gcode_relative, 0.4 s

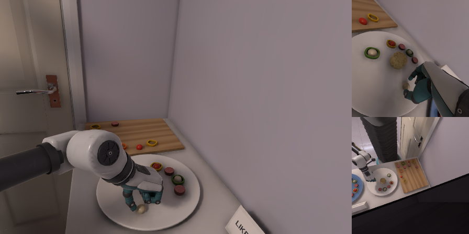R 419 -506 32, 0 0 -100, 96 -30 0, 16, tips 15 25 124, 15 69 126, 6 43 74, -10 40 66, -21 40 59. Base. Camera 157 -765 432, 75 53 -39, 61 -79 11

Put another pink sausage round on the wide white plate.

G91 G1 X24.8 Y61.7 Z36.3 A-0.1 B-0.1 C8.1 S29.0
M100 (thumb) 0.5 -9.0 0.0
M100 (index) 0.1 8.7 0.0
M100 (little) 0.2 -1.1 0.3
